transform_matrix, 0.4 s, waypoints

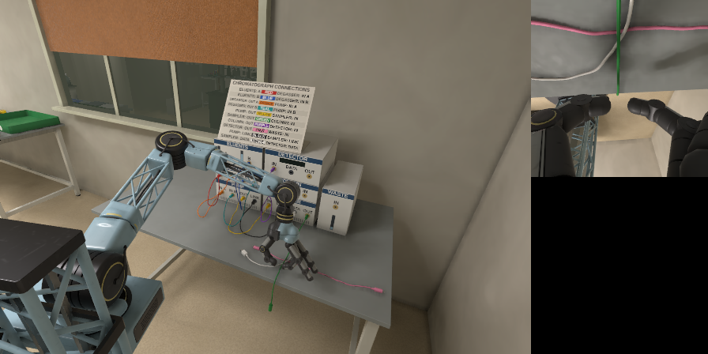R 384 -455 46, -31 1 -95, -31 -95 9, 21, tips 0 -24 158, 30 125 157, 0 21 160, -30 125 157. Base. Camera -340 -492 774, 88 13 -45, 16 -99 4
matrix: 0.900 -0.308 -0.309 0.384 -0.319 -0.948 0.015 -0.455 -0.298 0.085 -0.951 0.046; gripper: 0.021; thumb: 0.000 -0.024 0.158; index: 0.030 0.125 0.157; middle: 0.000 0.021 0.160; ring: -0.030 0.125 0.157
base: 0.000 0.000 0.000

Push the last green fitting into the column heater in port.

matrix: 0.898 -0.307 -0.316 0.381 -0.318 -0.948 0.017 -0.456 -0.305 0.085 -0.949 0.008; gripper: 0.022; thumb: 0.000 -0.024 0.157; index: 0.030 0.124 0.157; ring: -0.030 0.124 0.157
